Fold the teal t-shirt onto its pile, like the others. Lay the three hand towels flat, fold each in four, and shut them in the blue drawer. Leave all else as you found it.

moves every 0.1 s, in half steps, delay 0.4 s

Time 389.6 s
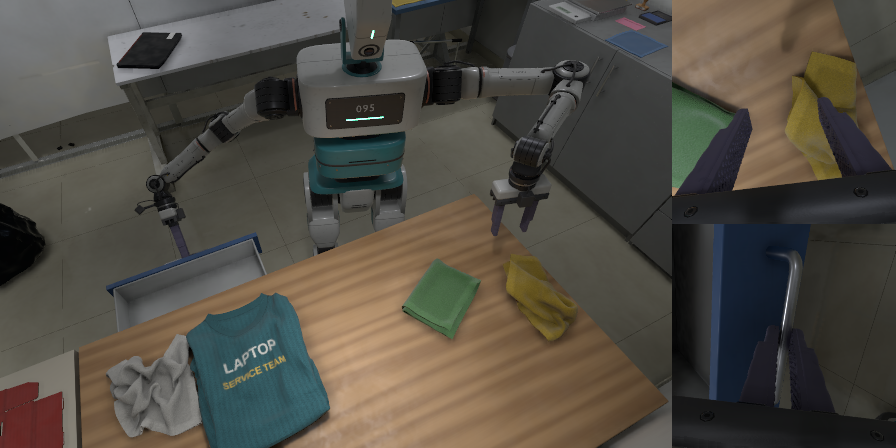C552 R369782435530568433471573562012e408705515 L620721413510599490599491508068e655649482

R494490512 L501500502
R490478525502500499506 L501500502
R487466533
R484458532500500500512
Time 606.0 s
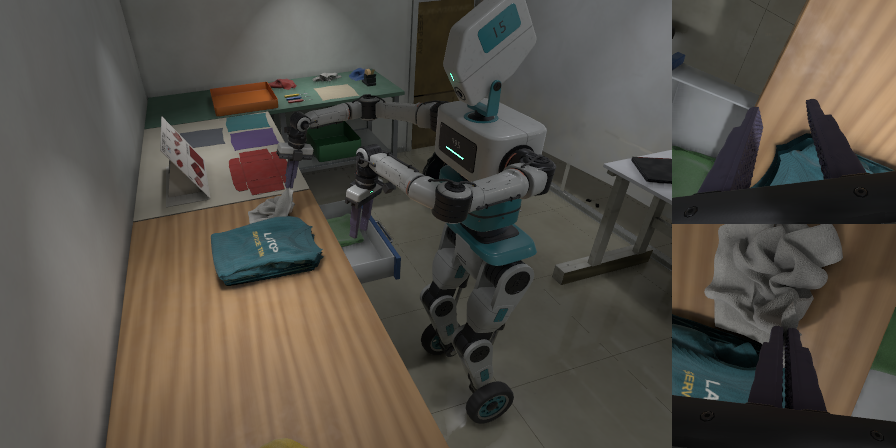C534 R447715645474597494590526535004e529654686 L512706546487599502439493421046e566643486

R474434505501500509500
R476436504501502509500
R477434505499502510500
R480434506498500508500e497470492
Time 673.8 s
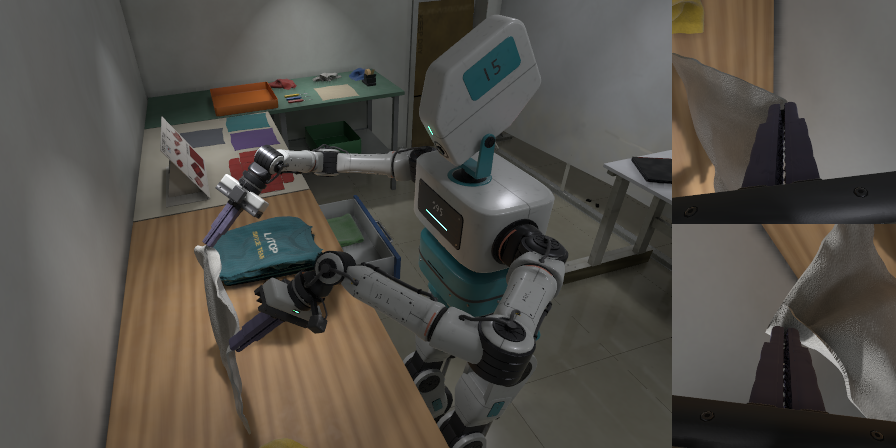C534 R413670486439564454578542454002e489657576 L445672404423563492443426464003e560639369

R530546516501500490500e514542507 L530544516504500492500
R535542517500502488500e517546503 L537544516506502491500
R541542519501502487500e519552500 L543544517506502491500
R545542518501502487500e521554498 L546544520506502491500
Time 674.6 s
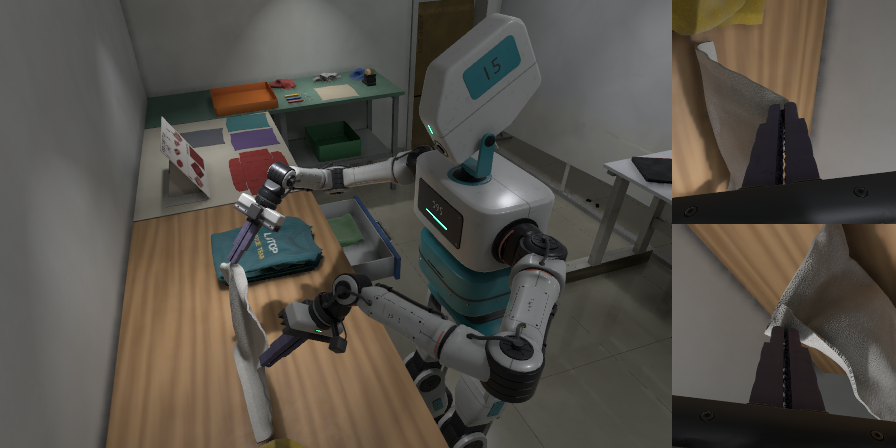C534 R426689493447572455583531453002e495675579 L458692410430571498435435461003e564645366

R554552524501506483500e539568479 L556552523507504488500
R557554525501508483500e542562480 L558554526506502487500
R559556524500508481500e546558482 L561556527506502487500
R559556524501508480500e548552483 L561556527507504488500
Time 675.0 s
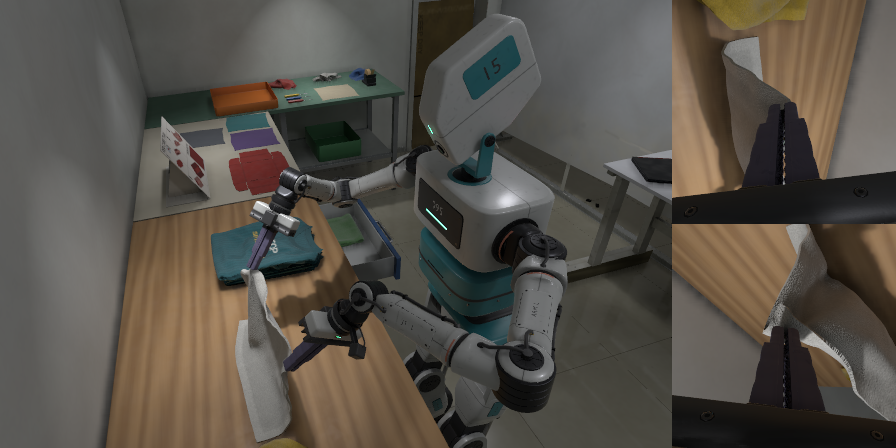C534 R437699497454577457584523451002e501688579 L469703415435576502430441460003e568648364

R559554524502508482500e549548484 L560554525507504488500
R560552523501508483500e552544488 L560554525506502487500
R559552524501508483500e554542488 L561554527507502488500
R560552525501508483500e557540489 L560552525507502488500
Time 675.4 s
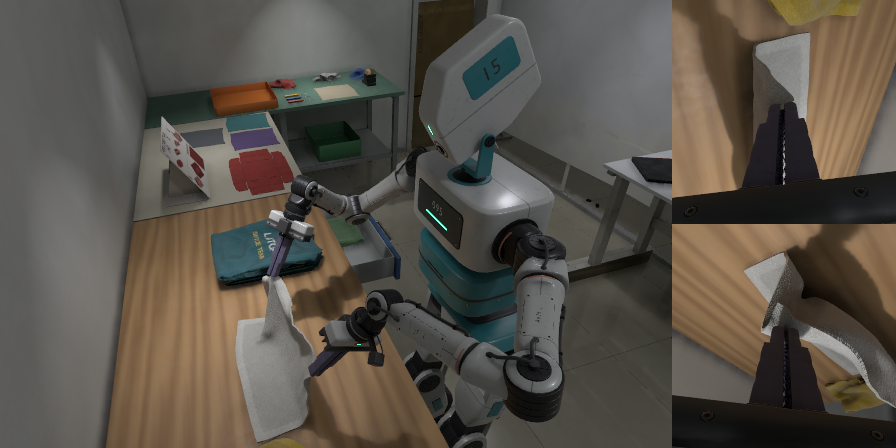C534 R450711503462583458584511447002e511702575 L482715421442581507424450459003e572652362

R560552525502510484500e561536491 L561552524505502489500
R560552525502510484500e563530494 L561552527505502489500
R559550524502510484500e563526494 L561550527505502489500
R559548524502508484500e562522495 L560548525505502489500
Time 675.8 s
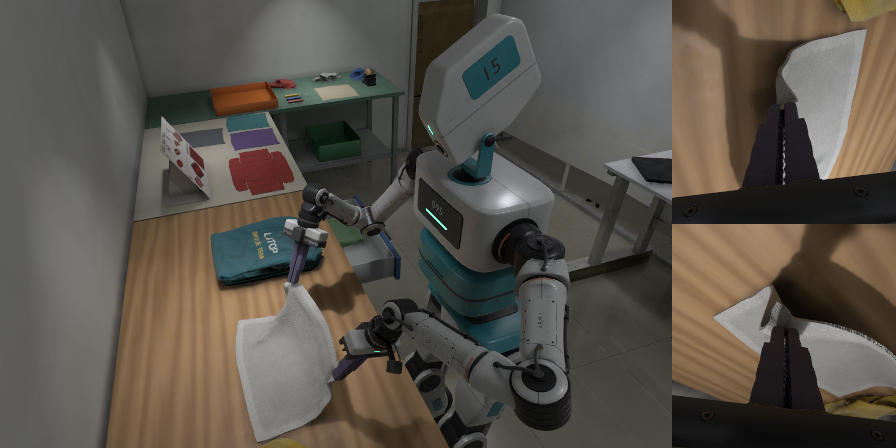C534 R463723508471587461581501441002e523712572 L495727427450585512419458458003e576656361

R543534517501506487500e544514498 L545534518503502491500
R519514507e518506498 L520514508
hold
R500500500
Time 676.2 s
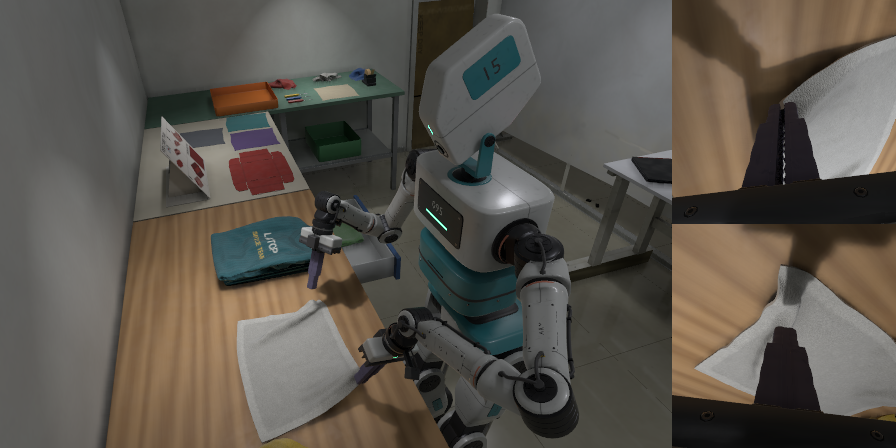C534 R477735515479591463575491435000e541721571 L510739433457589517415467458003e579662361

L500500500
R500498500501498502510 L503506501502500499500
R501492502506490501507 L512520504503502493500
R503486501508484502509 L518530505503502491500
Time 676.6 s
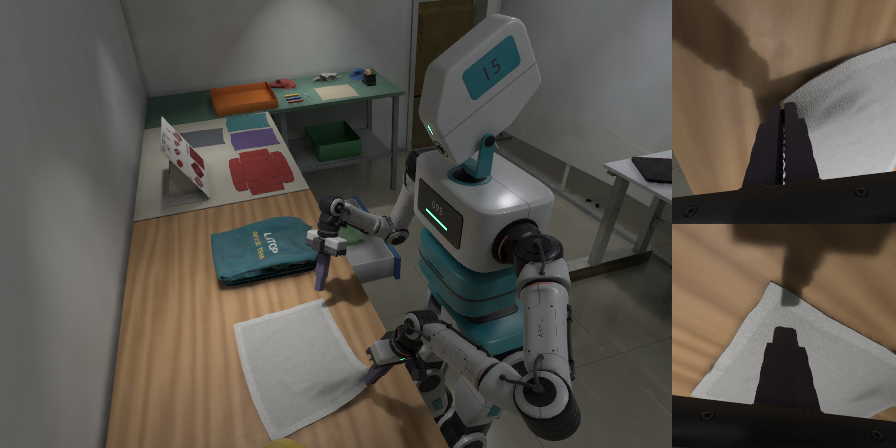C534 R480737515481591464574489434000e543721570 L513741434459590517415469458003e579663361

R501484502509482503500 L517532508505502489500
R503484501511482502500 L516526506505502489500
R502484499511482502500e463484510 L513518506506502491500
R502484499509480503510e464478521 L508510502506502491513
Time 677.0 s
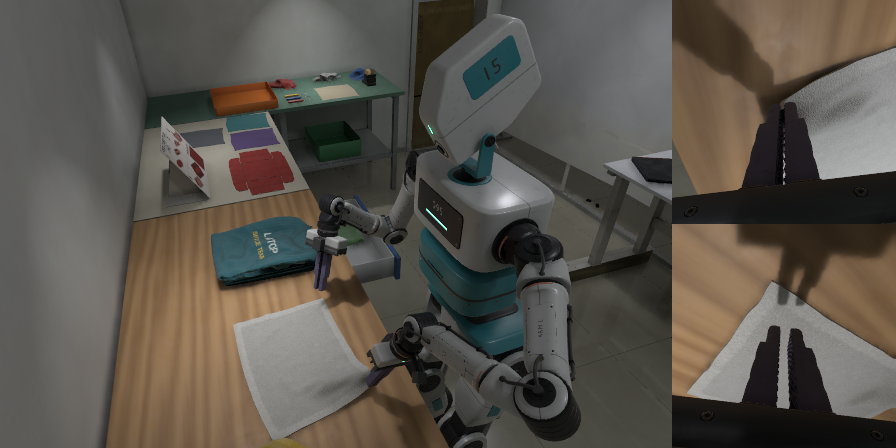C534 R480736516482592465578492437010e542721571 L515744435462591519413472458003e580663361

R502486499509476503500e464474526 L507504500
R502486499509474503506e465474523 L504500499502500496530
R501486497507474503500e465474520 L502498499
R499484496507474503506e467474519 L501496497501500497520
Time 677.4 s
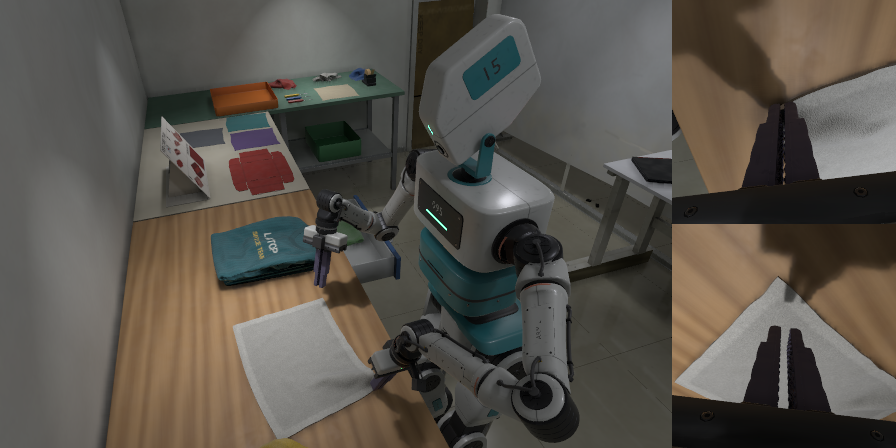C534 R480732516485594471586498449017e535718572 L518749436469592523411480458003e579665361

R501484494508474504500e465472516 L502496499501502497500
R501482494511474505508e461468514 L501490497499502496500
R501480490509470503500e456462510 L500478493499500491500
R499478484511468502507e451458506 L497464488498500487500
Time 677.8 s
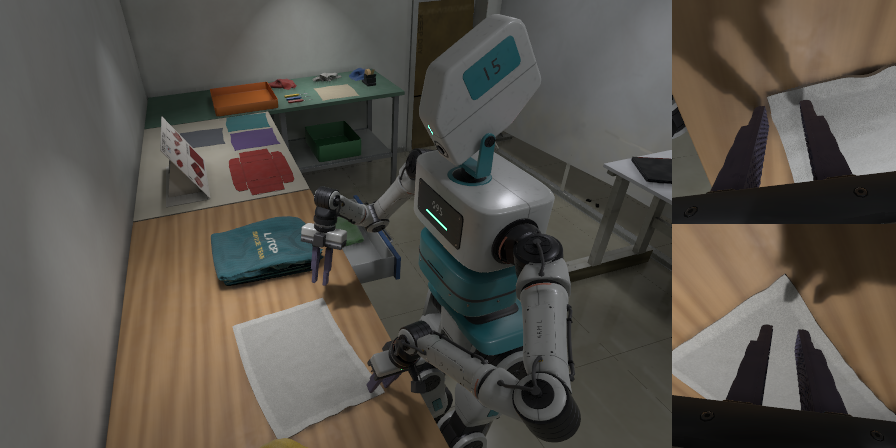C534 R481729515487596474594503466030e527712578 L518749436472593525410484459043e580664361

R500478481511466502500e448456498 L493454486496502483500
R500478478510466501500e450454497 L489448483496506486500
R501478473506466501500e452452496 L482450480492512491500
R502478467504464502503e456450495 L474450479489516495500
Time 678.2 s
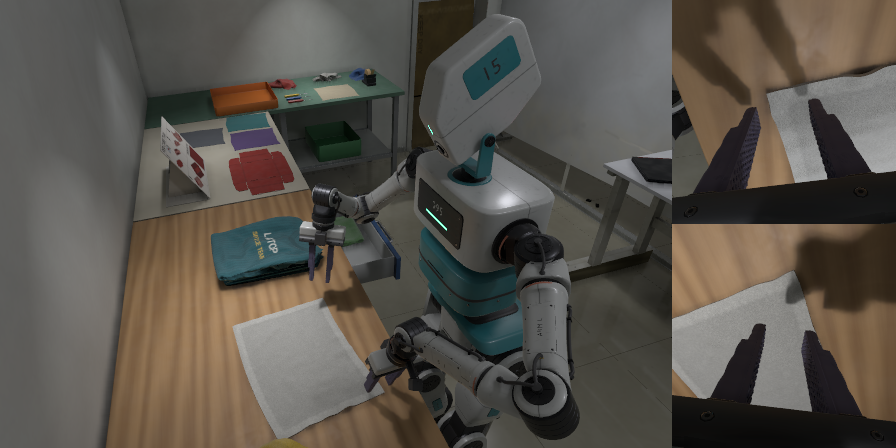C534 R481724513490597480599509491045e515703580 L518744434478594525409490459050e578661361

R505480463504464502500e456450488 L467450476489518498500
R504480462506464501500e457450483 L464450474489518498500
R504482459506464501500e459452474 L460450471489516498500
R506482458504464502503e462452472 L455452472489518498500
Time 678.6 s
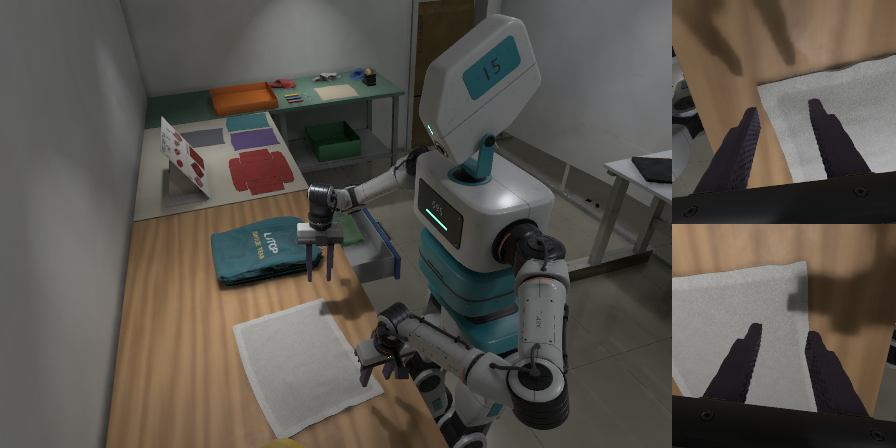C534 R481720508493598484598510515048e507695580 L516735431487597521406495465050e575656361

R508484457504464502500e465452473 L455458472489518498500
R508486457503464501500e469450470 L454464473489518498500
R507490460504464499500e471450471 L457472475489518498500
R506492462504464502500e476452470 L461480478492518498500
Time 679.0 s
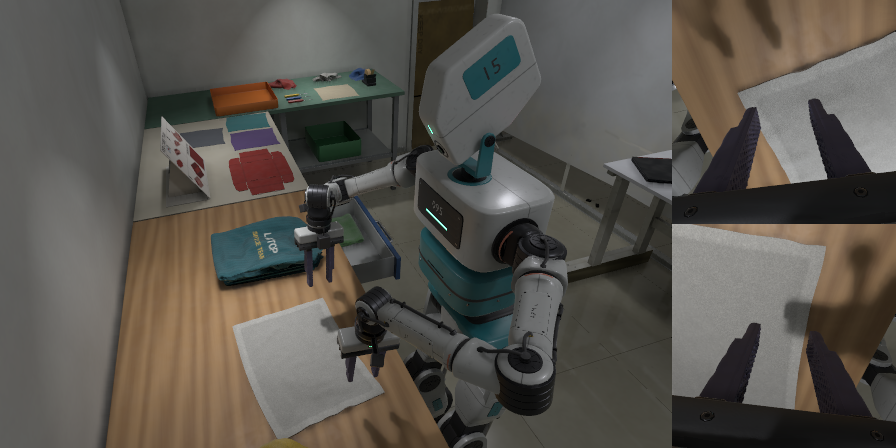C534 R482716499495599487590510542051e497684575 L507723425491598515402494479050e569650363

R507494464502464503500e481460472 L465488480494520499500
R509494466501464502500e485464474 L466492481494522499500
R507496467501464502500e487470477 L468494485494522499500
R507498467501464502500 L468494485494522499500
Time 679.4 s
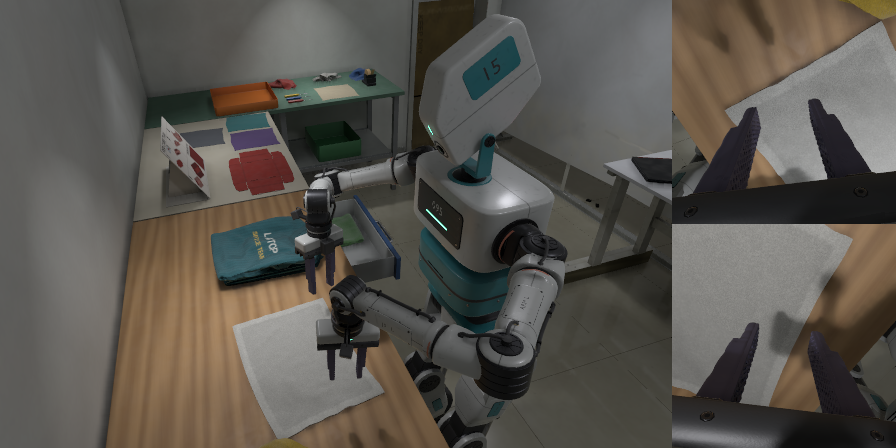C534 R484713489498599490573508568051e489671567 L497716419495600508400495495050e560645368

R508498468501464502500 L471496485494522499500
R506496470501464502500 L471496485496522501500
R507498471502464503500 L472496487497522499500
R507498471502464503500 L472496487496522498503
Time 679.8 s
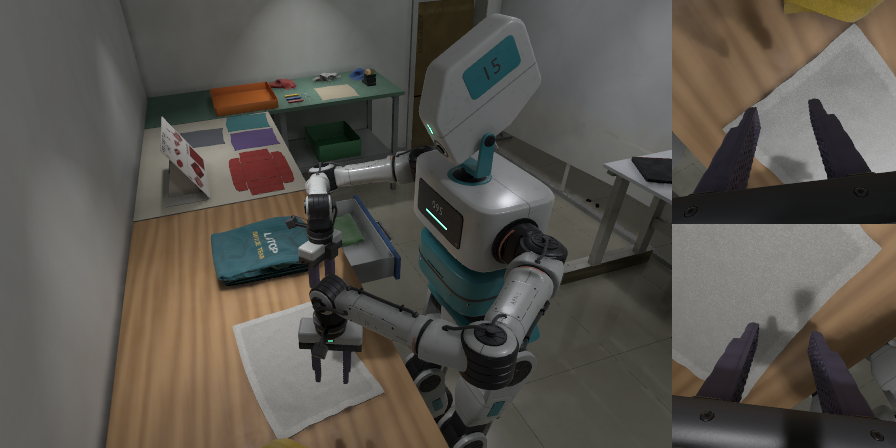C534 R485712483499600491554508584051e487665562 L490714415497600505401497510050e556644371

R507498471501464502500 L473498489494522499500
R506500477501470502500 L479500490494520499500
R504500488 L489500495
R501500497
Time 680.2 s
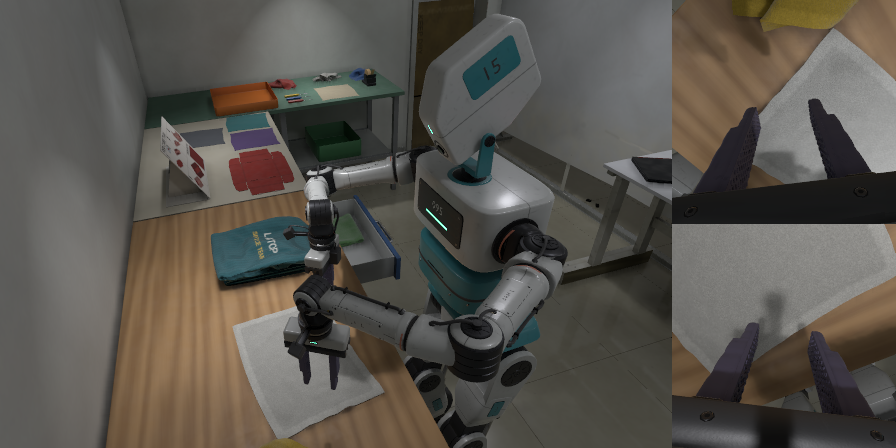C534 R487712476499600493529507595051e485664555 L484713412499600503404499527050e551644374

hold
hold
hold
hold
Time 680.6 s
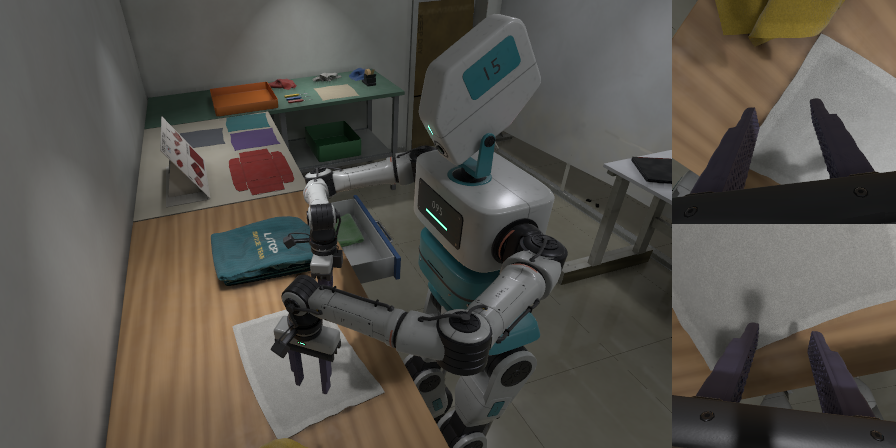C534 R488712472500600493512507599051e485663550 L481713411501600500407501538053e548644378

B500500497
B500500487
B500500471
B500500455
R499500503 L498500504500502500500 B500500442
B500500435
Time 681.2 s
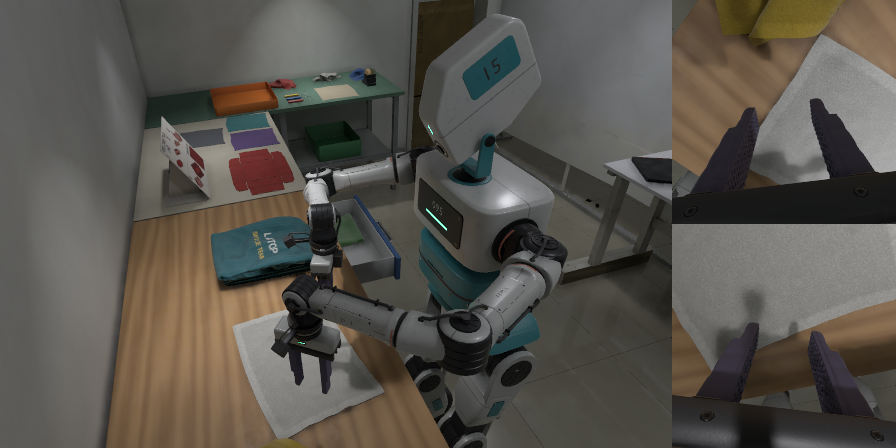C534 R488712472500600493513507599051e485663550 L480713411500600500407500538053e547644378

B500500434
B500500438
L500500500 B500500446
B500500459
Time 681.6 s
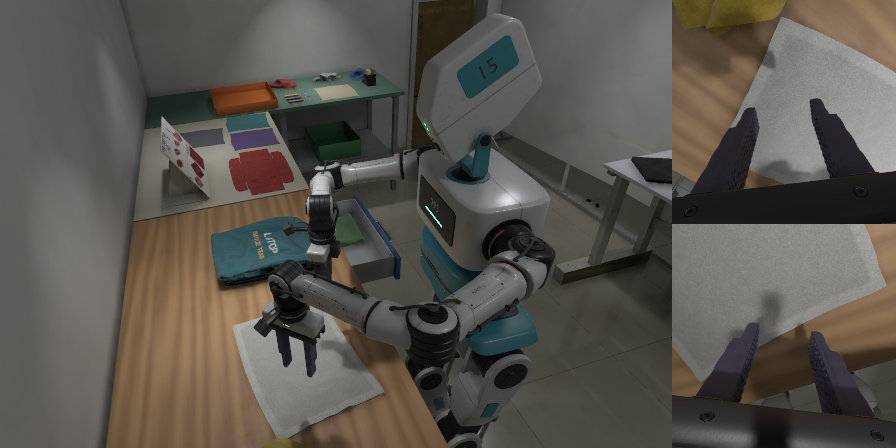C534 R486712486499600493525507597051e493663563 L471713426500600500413500549053e533644384

B500500475
L501500497
R501500497 L501500494
hold
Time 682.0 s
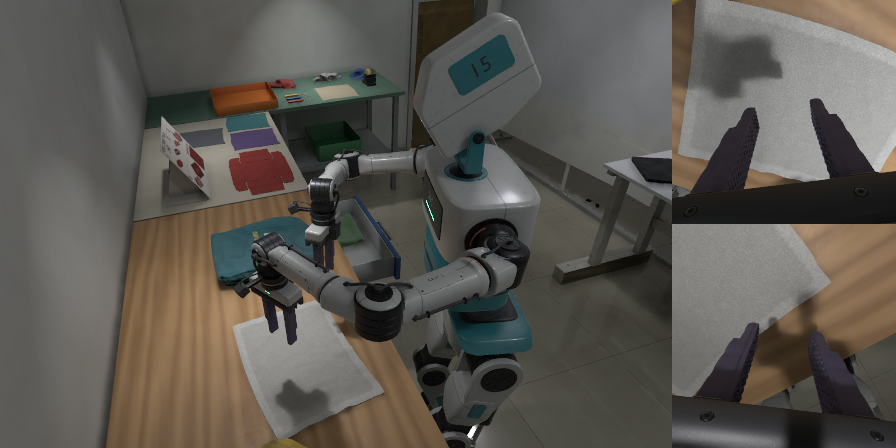C534 R486712508497600493544507589051e510663583 L459713453500600500425500566053e510644400

hold
hold
R505516475502486499500 L485514495500506500500
R512530449503472501500 L473528491500510500500
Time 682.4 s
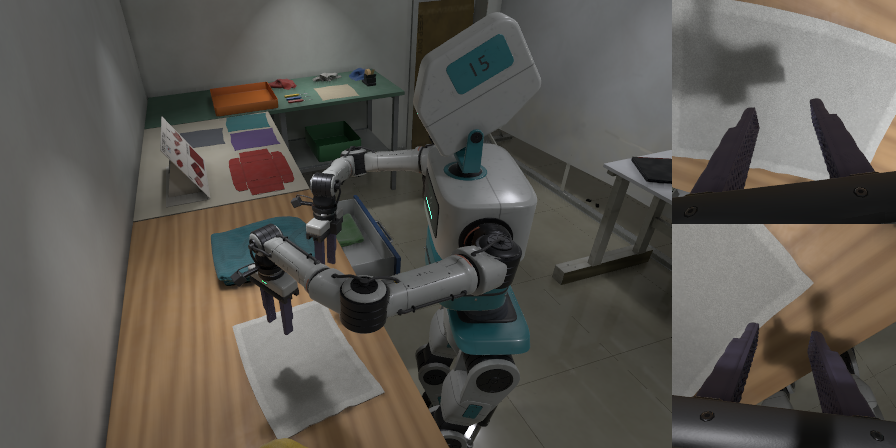C534 R487712511497600494547507588051e511663584 L458713456500600500427500568053e509644401

R514536441503468501500 L467536490500512500500
R511536445503468501500 L470534491500512500500
R511534447503468501500 L471532493500512500500
R510534450503468501500 L471532493500514500500
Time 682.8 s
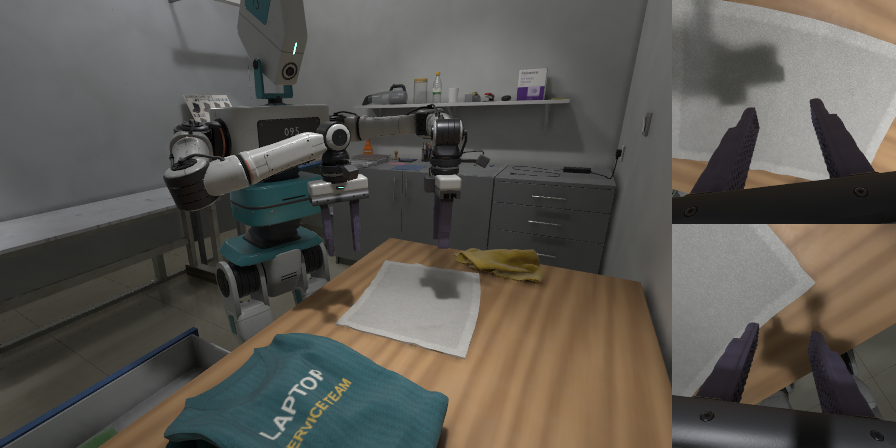C518 R507584455506600502403506475051e435535425 L567585466500600500493500400053e575516540

R528534538500468502500 L524532485498514498500
R524532535500468502500 L522532487498512498500
R522532531498468502500 L518530486500512500500
R521534529498468502500 L518532488500512500500
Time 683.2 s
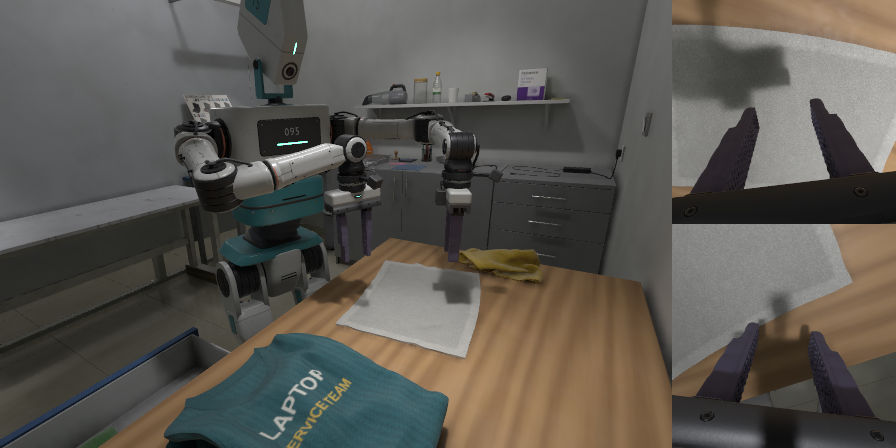C518 R514592465504600502412504452051e446537430 L573593462499600501484500401053e573520536

R517534526498468502500 L516532488498512500500
R513532522498470500500 L515532490498512500500
R514530518500478500500 L515530490500510500500
R512532516500486500500 L513530492500508498500
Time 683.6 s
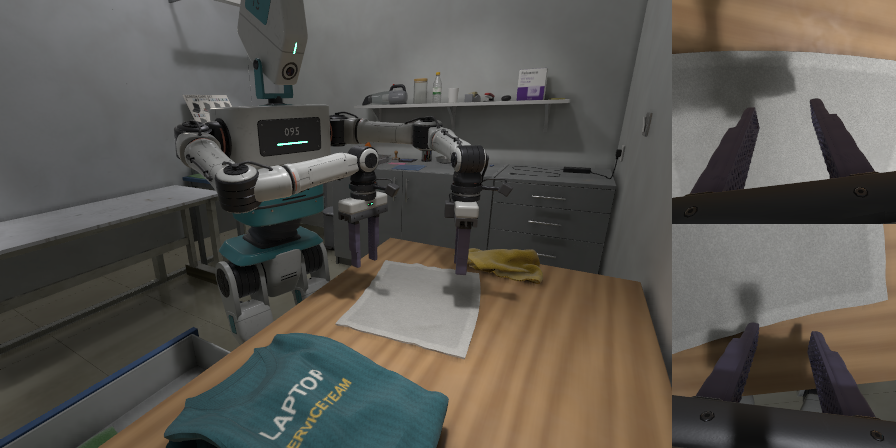C518 R521601473501600501429501430051e455540437 L578601458500600501473500404053e570525532

R510532517500488500500 L511532493500506498500
R508532517500488500500 L511532493498506500500
R508530513500490498500 L511530493498508500500
R509530511500490498500 L509530493500508500500
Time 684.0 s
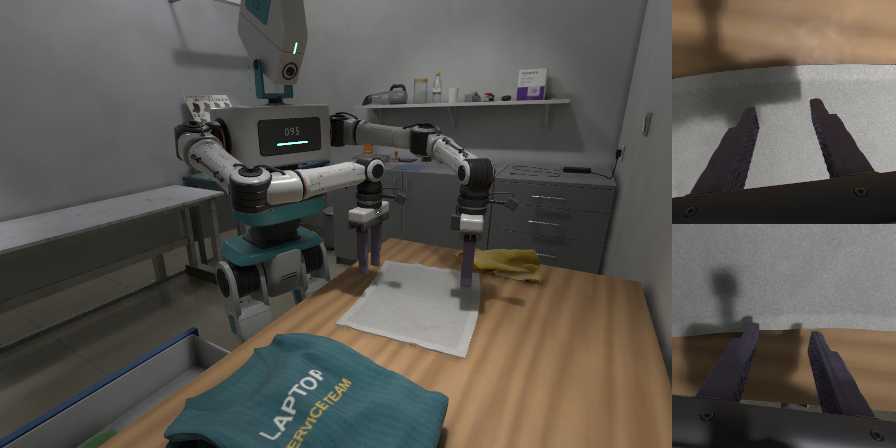C518 R523607477500600500443500418051e458541440 L581607456499600500466500406053e569528529

R505530507500488500500 L507530495500506500500
R503528504500490500500 L506530497500506500500
R502516504500494500500 L504518497
hold
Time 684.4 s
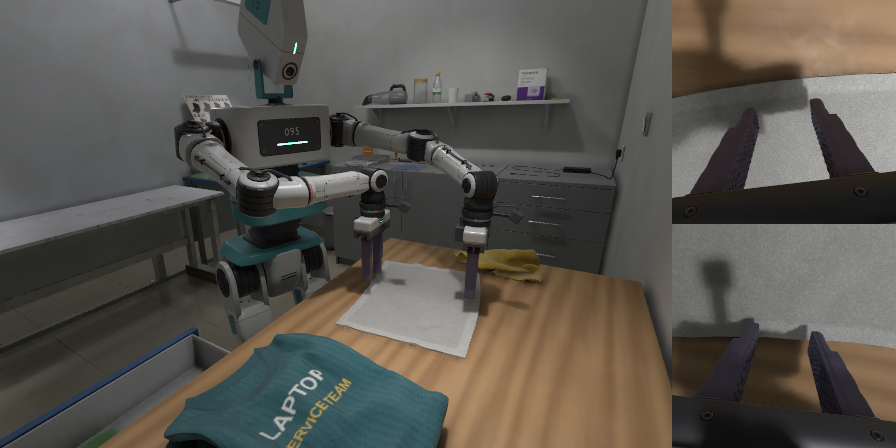C518 R526615481500600500451500413051e461545444 L584614455500600500460500408053e565533526

R500500500
hold
hold
hold
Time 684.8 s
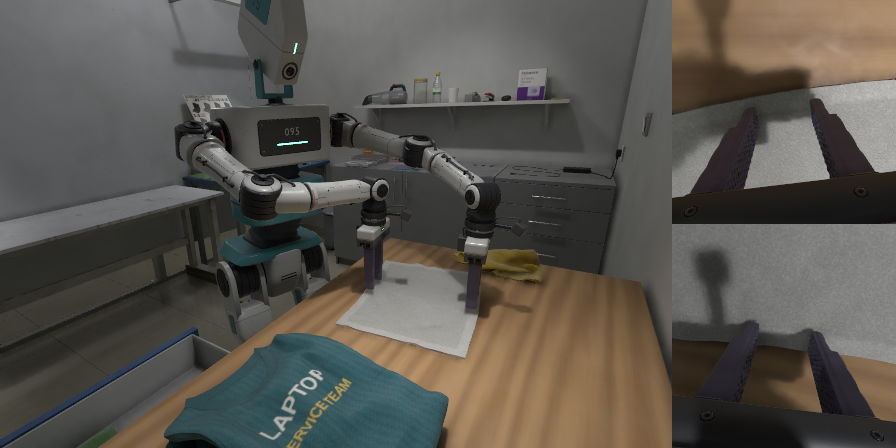C518 R526619482500600500457500410051e461546445 L585620454499600500457500410053e563535524

R500506500 L502506500
R500512500 L502512500
R500514500 L502514500
R500514500 L502514500500500498500
R500514500 L502514500
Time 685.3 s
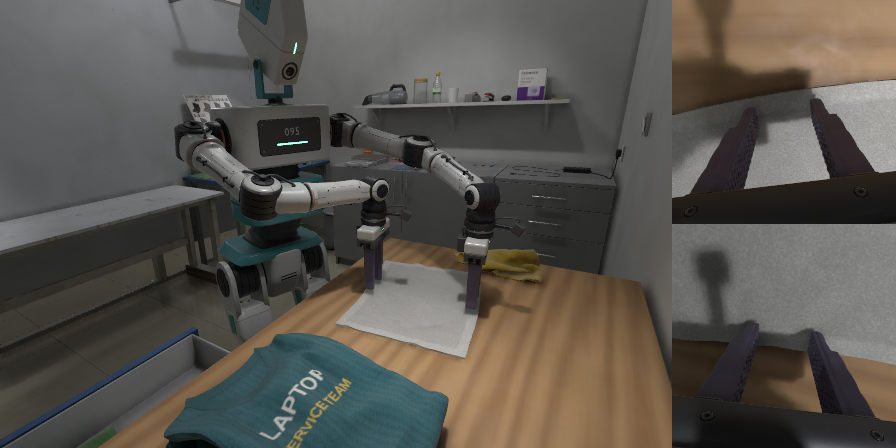C518 R526620482500600500457500410051e461546445 L585620454500600500457500410053e563535524

R500514500 L502514500
hold
R500504500 L500502498500500500497
L500502500500500500496
